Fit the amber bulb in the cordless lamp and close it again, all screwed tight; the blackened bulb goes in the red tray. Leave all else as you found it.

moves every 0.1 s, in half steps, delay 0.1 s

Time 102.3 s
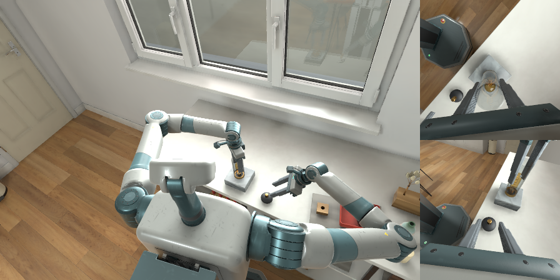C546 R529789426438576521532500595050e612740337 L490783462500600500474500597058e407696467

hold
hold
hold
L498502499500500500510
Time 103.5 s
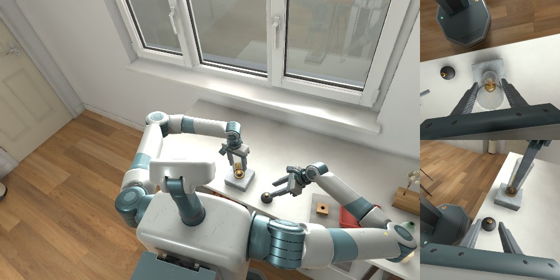C546 R529789426438576521532500595050e612740337 L490784462500600500413500549067e407698466

L498498499500358500500e498512499
L498498501502358499500
L498498501500358500500
L498498499500358500500
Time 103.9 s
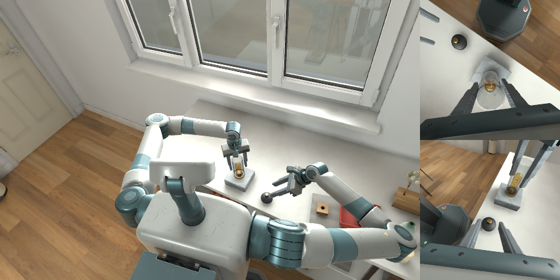C546 R529788426438576521532500595050e612740337 L490784462500600500403500474067e407700466

L498498499500358500500
L498498499500358500500
L498498499500358500500e501516498
L498498499500358500500
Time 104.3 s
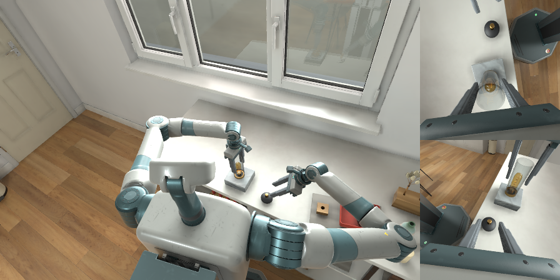C546 R529789426438576521532500595050e612740337 L490783462500600500449500414067e406703466

L498500499500358500500
L498498499500358500500
L498498499500358500500e503518497
L498498499500358500500
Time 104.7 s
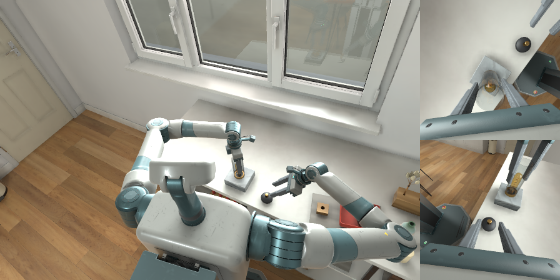C546 R529789426438576521532500595050e612740337 L490784462500600500534500406067e406707465

L498498499500364500500
L498498499500400500500
L498500499500442500486
L498500499500476500500
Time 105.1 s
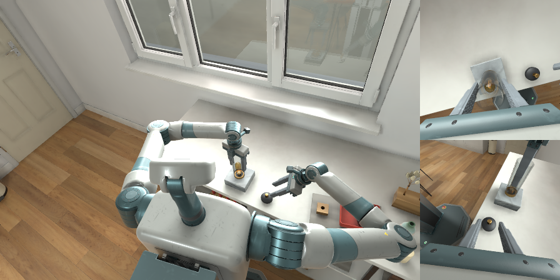C546 R529789426438576521532500595050e612740337 L490783462500600500579500439066e406709465

L498500499500494500500
hold
L498500499500508500492
L498500499500544500500
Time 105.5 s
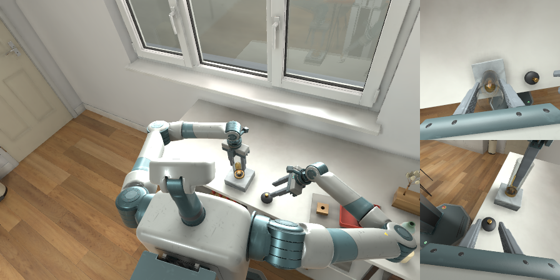C546 R529789426438576521532500595050e612740337 L490784462500600500582500443058e406710465

L498500499500586500500
L498500499500618500500e507478504
L498500499500634500500
L498500499500640500500
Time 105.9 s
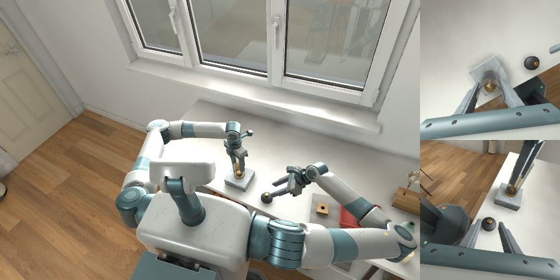C546 R529789426438576521532500595050e612740337 L490784462500600500542500409058e406707465

L498500499500642500500
L498500499500642500500
L498500499500642500500e505482503
L498500499500642500500
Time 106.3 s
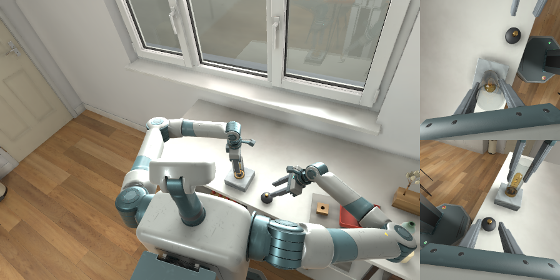C546 R529789426438576521532500595050e612740337 L490784462500600500475500403058e406705465

L498500499500642500500
L498500499500642500500
L498500501500642500500e505480503
L498500501500642500500
